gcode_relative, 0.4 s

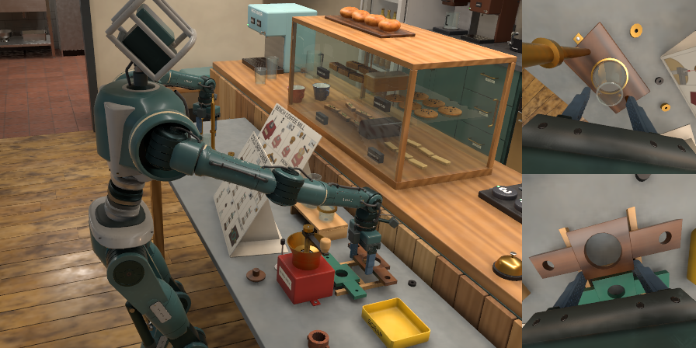R 602 -314 52, -1 -1 -100, -2 -100 1, 83. L 394 642 147, 0 1 -100, 61 -79 -1, 65. Base. Camera -208 -1527 982, 33 85 -42, 93 -35 3

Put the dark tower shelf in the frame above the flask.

T1 G91 G1 X-19.1 Y-10.4 Z75.5 A0.1 B-0.5 C-13.2 S72.0
T2 G91 G1 X-52.1 Y-18.1 Z60.2 A-0.3 B0.3 C0.5 S64.6
